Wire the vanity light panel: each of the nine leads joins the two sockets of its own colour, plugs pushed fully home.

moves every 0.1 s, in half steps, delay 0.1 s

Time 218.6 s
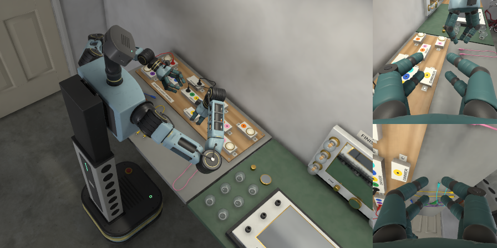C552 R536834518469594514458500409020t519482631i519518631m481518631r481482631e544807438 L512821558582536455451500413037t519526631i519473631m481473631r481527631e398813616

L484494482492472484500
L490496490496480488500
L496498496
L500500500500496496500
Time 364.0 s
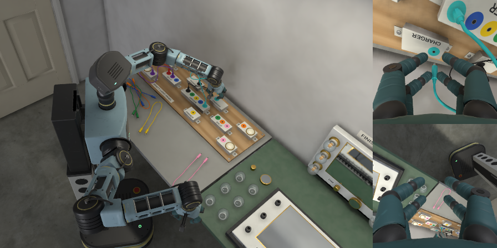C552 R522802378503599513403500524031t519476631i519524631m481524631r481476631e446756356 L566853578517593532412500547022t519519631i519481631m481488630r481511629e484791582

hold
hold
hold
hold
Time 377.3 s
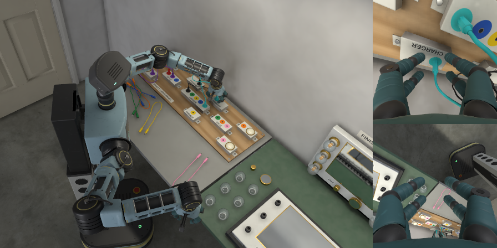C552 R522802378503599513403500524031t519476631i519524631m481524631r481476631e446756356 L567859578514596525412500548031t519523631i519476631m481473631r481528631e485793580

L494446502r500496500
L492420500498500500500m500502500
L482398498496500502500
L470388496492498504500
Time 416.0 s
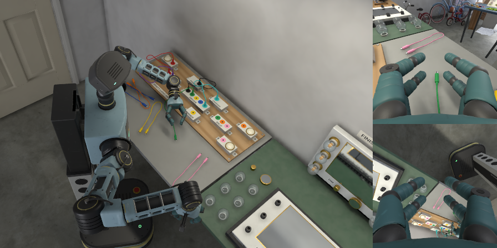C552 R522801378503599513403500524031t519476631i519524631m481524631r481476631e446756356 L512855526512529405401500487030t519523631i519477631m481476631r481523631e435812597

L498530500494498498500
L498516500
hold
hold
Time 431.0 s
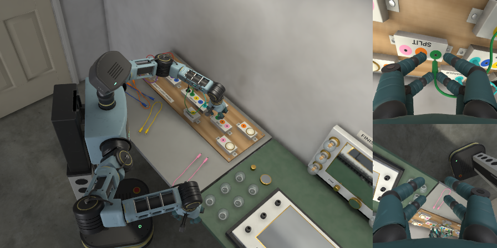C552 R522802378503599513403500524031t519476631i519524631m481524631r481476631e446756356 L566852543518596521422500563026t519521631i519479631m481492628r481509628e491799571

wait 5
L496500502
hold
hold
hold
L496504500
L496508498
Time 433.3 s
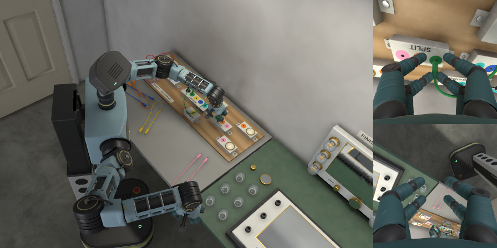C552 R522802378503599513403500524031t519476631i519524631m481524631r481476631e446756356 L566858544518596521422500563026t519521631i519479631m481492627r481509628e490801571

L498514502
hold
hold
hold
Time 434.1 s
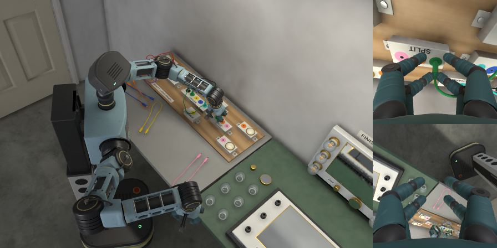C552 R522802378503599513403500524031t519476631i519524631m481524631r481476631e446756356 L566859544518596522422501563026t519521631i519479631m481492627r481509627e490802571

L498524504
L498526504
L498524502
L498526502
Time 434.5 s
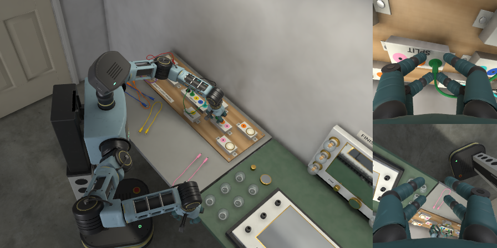C552 R522802378503599513403500524031t519476631i519524631m481524631r481476631e446756356 L566861544519596522422501563026t519521631i519479631m481492627r481509627e490803570

L498528502
hold
L498528504
hold
hold
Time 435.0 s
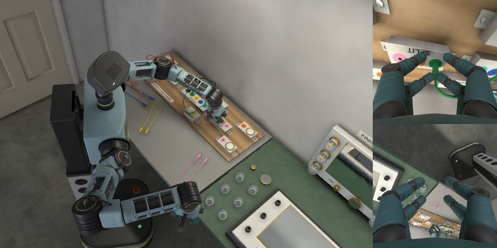C552 R522802378503599513403500524031t519476631i519524631m481524631r481476631e446756356 L566861544519595523422501562026t519521631i519479631m481492626r481509626e490803570

L496514502
L496500500
L498490498
L498484498
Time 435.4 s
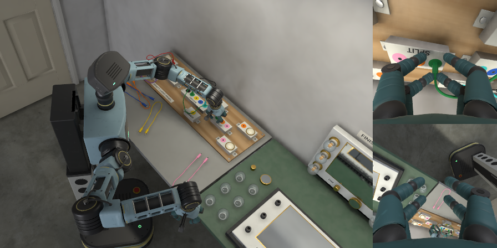C552 R522802378503599513403500524031t519476631i519524631m481524631r481476631e446756356 L566861544519596522422501563026t519521631i519479631m481492626r481509626e490803570

L496486498
hold
hold
hold
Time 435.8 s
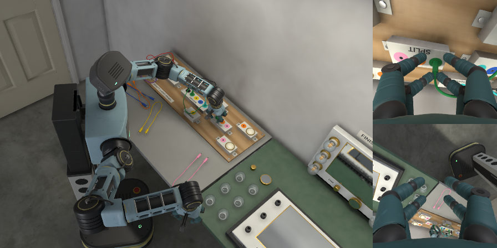C552 R523802378503599513403500524031t519476631i519524631m481524631r481476631e446756356 L566860544517596521422500563026t519521631i519479631m481492627r481509628e490802571

hold
L498494498t500503500i500498500m500494501r500506501
L498496498500500500500m500480504r500519504
L498498498t500502500i500498500m500477504r500521504
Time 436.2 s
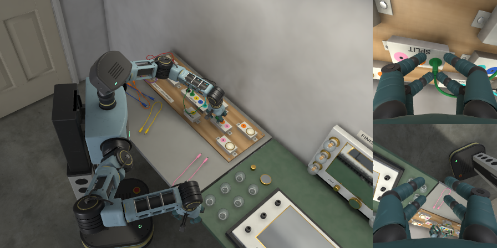C552 R522801378503599513403500524031t519476631i519524631m481524631r481476631e445755356 L566859543517596521422500563029t519523631i519478631m481488628r481514629e490802571

Lm500485503r500515503
L498492502m500497500r500503500
L498474502498502500500m500503500r500497499e502482506
L496444504496502502500
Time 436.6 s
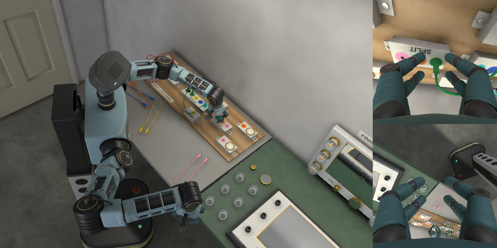C552 R522802378503599513403500524031t519476631i519524631m481524631r481476631e446756356 L566858543517596521422500563031t519524631i519477631m481474631r481527632e490802570

L492420508496504504500
L482398518494508506500
L470390534494512506500r500499500
L451400557494518506500
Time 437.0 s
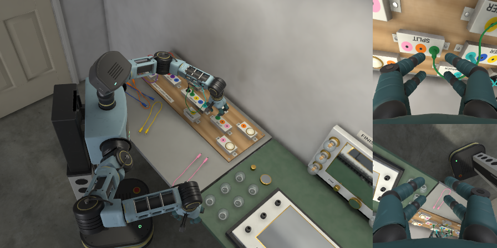C552 R522802378503599513403500524031t519476631i519524631m481524631r481476631e446756356 L564842546516597517425500566031t519524631i519477631m481476631r481524631e489795575

L435420577494522506500
L421444591494526506500
L413464601496528506500
L409482605496530506500
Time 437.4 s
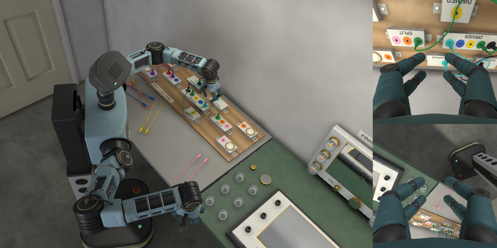C552 R522802378503599513403500524031t519476631i519524631m481524631r481476631e446756356 L554831557515598512433501575031t519524631i519477631m481476631r481523631e481792585

L407492607498530506500
L407500605498530506500
L409508605498528506500
L411524603498528506500
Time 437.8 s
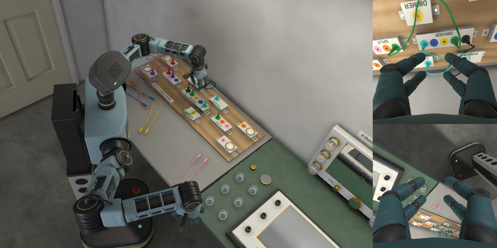C552 R522801378503599513403500524031t519476631i519524631m481524631r481476631e446756356 L539830575515599508448501585031t519524631i519477631m481476631r481523631e463790597

L417542595498526504500
L433564577500522504500
L453578555500514504500
L472580530500508502500
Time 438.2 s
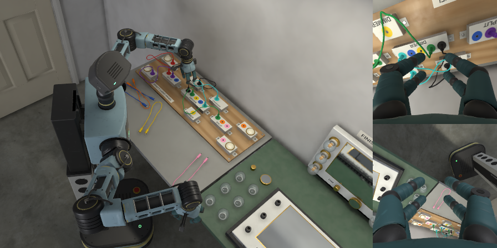C552 R522801378503599513403500524031t519476631i519524631m481524631r481476631e446756356 L525838590514599505461501592031t519524631i519477631m481476631r481523631e445789602

L486572514
L494552504
L496534502
hold
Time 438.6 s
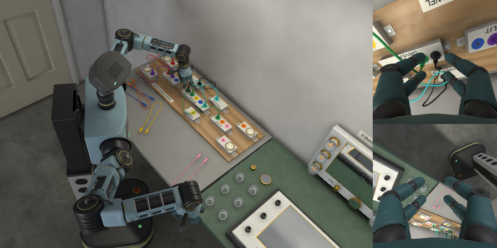C552 R522802378503599513403500524031t519476631i519524631m481524631r481476631e446756356 L523849593513599505463500593031t519524631i519477631m481476631r481523631e441790603

L496508498
L498502498
hold
hold
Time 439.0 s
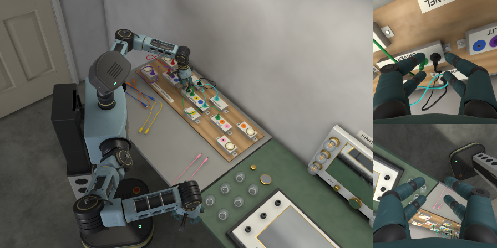C552 R522801378503599513403500524031t519476631i519524631m481524631r481476631e446756356 L523851593513599505463500593031t519524631i519477631m481476631r481523631e441790603

hold
hold
hold
L500498498
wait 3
L498508502t500495500i500504500m500505500r500496500
L500518502t500492498i500512497m500513497r500488497
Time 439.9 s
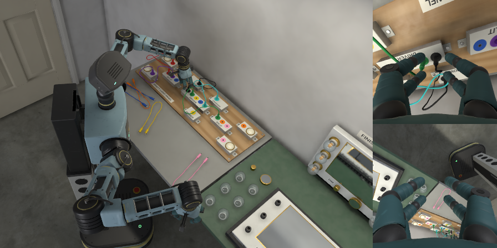C552 R522801378503599513403500524031t519476631i519524631m481524631r481476631e446756356 L523851593513599505463500593031t519524631i519477631m481476631r481523631e441790603

L500530504t500496500i500504500m500504500r500496500
L502536502t500490497i500515495m500515494r500485495
L502538502t500501501i500497501m500497501r500503501
L500538502r500504502e512506498
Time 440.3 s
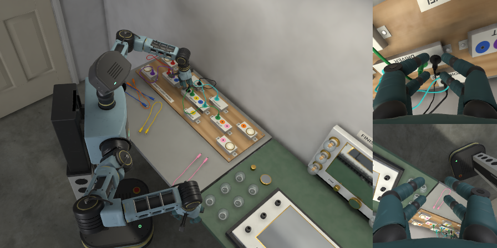C552 R522801378503599513403500524031t519476631i519524631m481524631r481476631e446756356 L524855593513599505463500593016t519517630i519485630m481485630r481516629e441791603

L500534500t500505502m500492503r500507503e510504498
L500524500m500494502r500504502e504498500
L498514500m500496501r500501500e504498500
Le502500500
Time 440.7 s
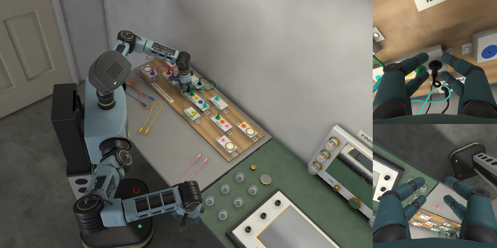C552 R522802378503599513403500524031t519476631i519524631m481524631r481476631e446755356 L524861594513599505463500593021t519519631i519482631m481481631r481520631e443792602

hold
hold
hold
Lm500507499r500492500
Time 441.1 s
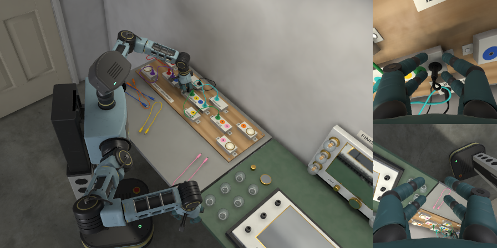C552 R522801378503599513403500524031t519476631i519524631m481524631r481476631e446756356 L524862594513599505463500593021t519519631i519481631m481479632r481519631e443792602

Lm500518494r500483494
Lm500518494r500483494
Lm500517493r500483493
Lm500517492r500483492
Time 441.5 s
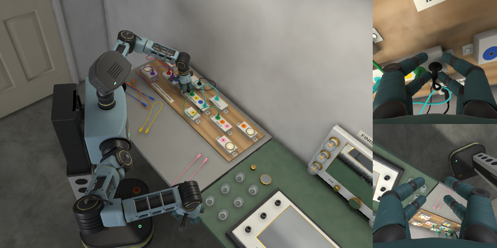C552 R522801378503599513403500524031t519476631i519524631m481524631r481476631e446756356 L524862594513599505463500593021t519519631i519481631m481488630r481511629e443792602

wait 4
L498496500
L498494500
L498492500
hold
L498492498
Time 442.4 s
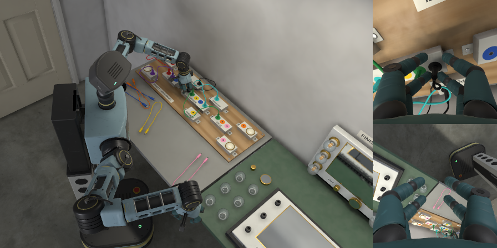C552 R522801378503599513403500524031t519476631i519524631m481524631r481476631e446756356 L524862594513599505463500593021t519519631i519481631m481488630r481511629e443792602

L498492498
hold
hold
L498494498t500503500i500498501m500489502r500512502
L498496498500500500500i500498500m500487502r500514502
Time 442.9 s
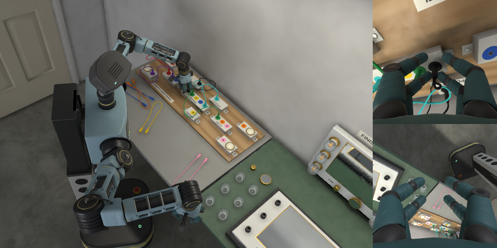C552 R522801379503599513403500524031t519476631i519524631m481524631r481476631e446756356 L524861594513599505463500593021t519519631i519481631m481488630r481511630e443792602

L498498496t500502500i500498500m500486502r500515502
L498500498m500489501r500507501
L498492500r500500499
L498474500r500497500
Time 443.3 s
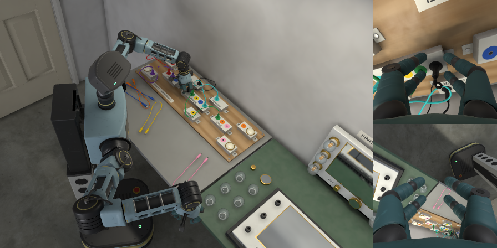C552 R522801378503599513403500524031t519476631i519524631m481524631r481476631e446756356 L524861593513599504463500593026t519521631i519479631m481475631r481524632e443792602

L500446498
L502420498m500501500r500498500
L508398492500494500500m500502500
L516388486500488500500m500505500
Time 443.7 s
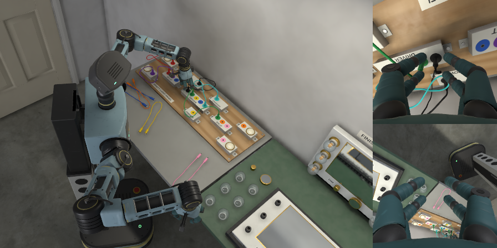C552 R522801378503599513403500524031t519476631i519524631m481524631r481476631e446756356 L524851593513599505463500593026t519521631i519479631m481473631r481522631e442790603

L532392474500476500500m500505500
L548408461500468500500
L561434451500460500500
L567460447500456500500
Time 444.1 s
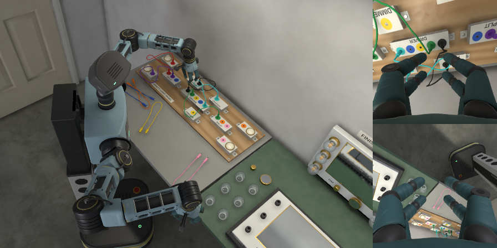C552 R522801378503599513403500524031t519476631i519524631m481524631r481476631e446756356 L530834589512599506450501587026t519521631i519479631m481478631r481521631e448789602

L569480447500454500500
L567492447500454500500
L567498447502456500500
L567498447502456498500e581500453
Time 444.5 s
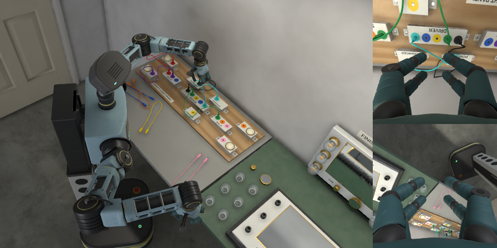C552 R522802378503599513403500524031t519476631i519524631m481524631r481476631e446756356 L543830580509599509428500570026t519521631i519479631m481478631r481521631e463790597

L569498447502456498500e579496447
L569498449500454498500e579492441
L571498449500454498500
L571500449500454498500
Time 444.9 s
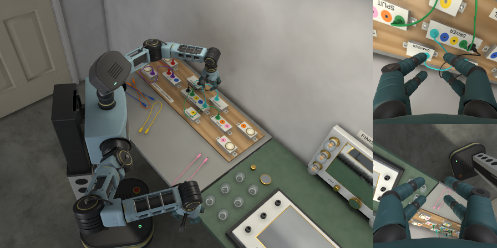C552 R522802378503599513403500524031t519476631i519524631m481524631r481476631e446756356 L555830571506599512412500548026t519521631i519479631m481478631r481521631e478790588

L569500451502456498500
L567500453500458498500
L560498459500462498500
L550498465500468498500
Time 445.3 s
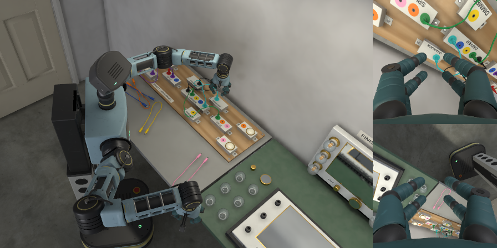C552 R522802378503599513403500524031t519476631i519524631m481524631r481476631e446756356 L567830562502599513403499523026t519521631i519479631m481478631r481521631e491788574

L536498478502478498500
L522500486502486498500
hold
L502500500500496498500
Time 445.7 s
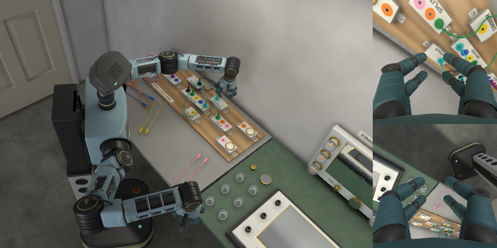C552 R522802378503599513403500524031t519476631i519524631m481524631r481476631e446756356 L574830558501599514401499510026t519521631i519479631m481478631r481521631e497786562

hold
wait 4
L496500502
L496500504
hold
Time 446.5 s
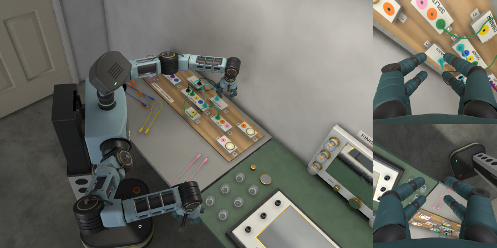C552 R522802378503599513403500524031t519476631i519524631m481524631r481476631e446756356 L574830558501599514400500509026t519521631i519479631m481478631r481521631e498786561

hold
hold
B500500501
B501502507
B502506520
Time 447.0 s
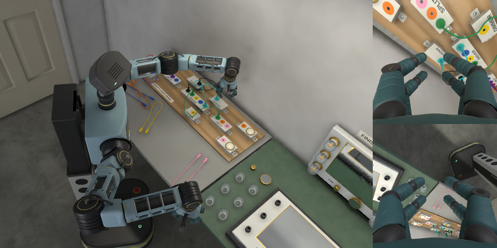C552 R523802378503599513403500524031t519476631i519524631m481524631r481476631e446756356 L574830559501599514400500509026t519521631i519479631m481478631r481521631e498786562

B503510534
B505513547
B506517558
B507519567
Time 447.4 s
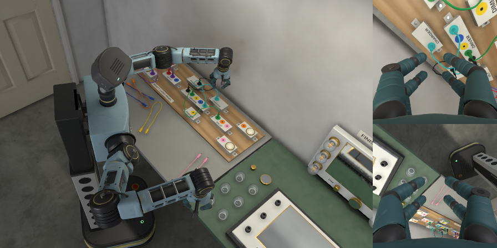C552 R533802394502599514401500513031t519476631i519524631m481524631r481476631e457756362 L564830579500599514400500498026t519521631i519479631m481478631r481521631e490786571

B507521573
B507522575
B506522575
B506521572
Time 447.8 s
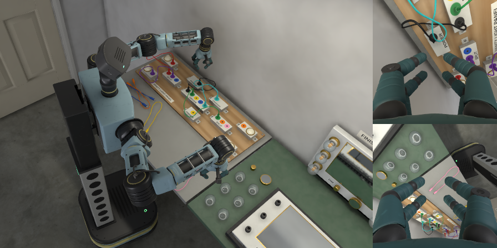C552 R550802433498599513401500489031t519476631i519524631m481524631r481476631e486756385 L536830620496599513404500474026t519521631i519479631m481478631r481521631e463786596

B506519566
B506516556
B505513545
B503509533
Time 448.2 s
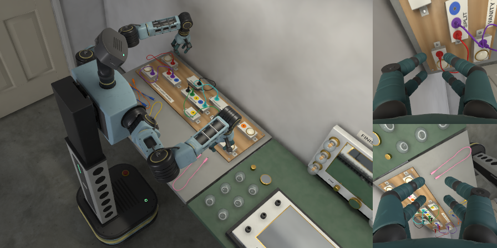C552 R556801462496599513404500472031t519476631i519524631m481524631r481476631e501756404 L510830644494599512409500458026t519521631i519479631m481478631r481521631e442786608

B502505519
hold
hold
hold
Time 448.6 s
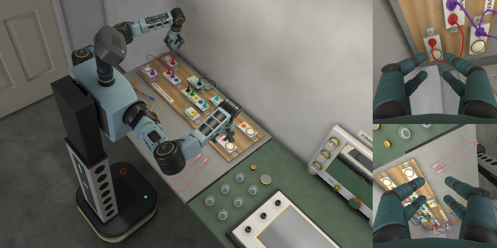C552 R556801468496599513405500469031t519476631i519524631m481524631r481476631e503756408 L504830648494599512411500454026t519521631i519479631m481478631r481521631e438786610

hold
hold
hold
hold
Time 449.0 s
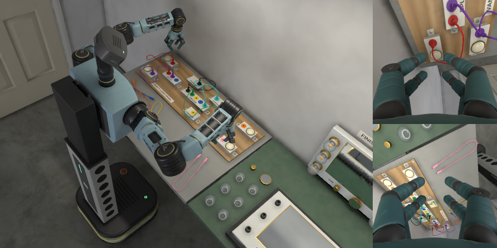C552 R557802467496599513405500469031t519476631i519524631m481524631r481476631e503756408 L505830647494599512411500455026t519521631i519479631m481478631r481521631e438786610

hold
L498510498t500497500i500503500m500504500r500497500
L496524498t500494498i500509497m500510497r500491497
L496540498t500497500i500503500m500503500r500497500
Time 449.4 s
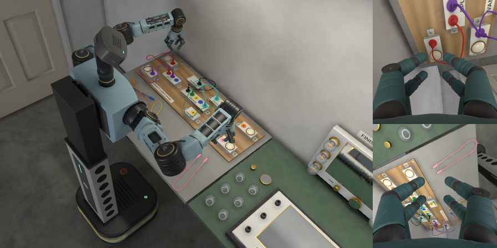C552 R557802467496599513405500469031t519476631i519524631m481524631r481476631e503756408 L505831647494599512411500455024t519520631i519480631m481480631r481520631e438786610

L496550498t500492497i500511496m500512496r500488496
L498556496t500501501i500498501m500499501r500502501
L498558496m500497501
L498556496i500495502
